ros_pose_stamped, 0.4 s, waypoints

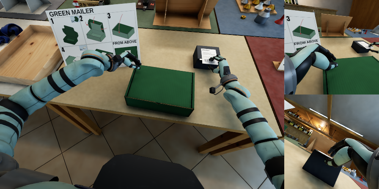R 674 -222 79, 76 41 -51, 56 1 83, 17, tips 13 24 104, 18 54 105, 4 52 105. L 536 118 143, 11 -76 -65, -99 -14 0, 6, tips 13 -30 104, 17 -49 106, 3 -49 106. Base. Head 11 50. Camera 142 15 558, 51 12 -85, 19 -98 -3
right_pose: {position: {x: 0.6743, y: -0.2216, z: 0.0787}, orientation: {x: 0.538, y: 0.683, z: 0.453, w: 0.196}}
right_gripper: {position: 0.0170}
right_thumb: {thumb_x: 0.0133, thumb_y: 0.0237, thumb_z: 0.1041}
right_index: {index_x: 0.0176, index_y: 0.0542, index_z: 0.1051}
right_middle: {middle_x: 0.0036, middle_y: 0.0524, middle_z: 0.1052}
left_pose: {position: {x: 0.5364, y: 0.1184, z: 0.1428}, orientation: {x: 0.686, y: -0.593, z: 0.318, w: 0.276}}
left_gripper: {position: 0.0064}
left_thumb: {thumb_x: 0.0129, thumb_y: -0.0298, thumb_z: 0.1044}
left_index: {index_x: 0.0172, index_y: -0.0488, index_z: 0.1057}
left_middle: {middle_x: 0.0034, middle_y: -0.0488, middle_z: 0.1055}
base: {forward: 0.0000, left: 0.0000, turn_left: 0.000}
head: {pan: 0.190, tilt: 0.872}

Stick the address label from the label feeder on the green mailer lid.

right_pose: {position: {x: 0.6788, y: -0.2212, z: 0.0793}, orientation: {x: 0.539, y: 0.683, z: 0.451, w: 0.196}}
right_gripper: {position: 0.0065}
right_thumb: {thumb_x: 0.0129, thumb_y: 0.0282, thumb_z: 0.1041}
right_index: {index_x: 0.0176, index_y: 0.0480, index_z: 0.1051}
right_middle: {middle_x: 0.0036, middle_y: 0.0446, middle_z: 0.1052}
left_pose: {position: {x: 0.5360, y: 0.1183, z: 0.1431}, orientation: {x: 0.686, y: -0.593, z: 0.318, w: 0.276}}
left_gripper: {position: 0.0065}
left_thumb: {thumb_x: 0.0132, thumb_y: -0.0297, thumb_z: 0.1048}
left_index: {index_x: 0.0172, index_y: -0.0490, index_z: 0.1058}
left_middle: {middle_x: 0.0034, middle_y: -0.0491, middle_z: 0.1060}
base: {forward: -0.0001, left: 0.0001, turn_left: 0.000}
